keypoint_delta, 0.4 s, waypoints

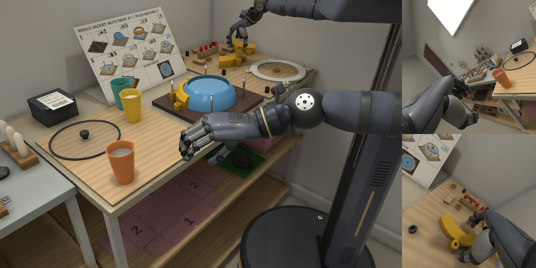R 162 495 1433, 0 100 0, -71 0 70, 64, tips 15 7 124, 24 86 126, 6 86 126, -10 40 66, -21 40 59. L -3 403 519, -50 87 1, 86 50 -2, 44, tips 15 -18 124, 21 -76 125, 4 -77 125, -12 -77 121, -27 -78 109. Base. Camera 1396, 0 56 83, 100 1 0

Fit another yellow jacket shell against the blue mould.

R501541499496499503503499497t500504500i500497500m500496500r500500500l500500500 L500500500504502500496498500t500500500i500500500m500500500r500500500l500500500 B500500500
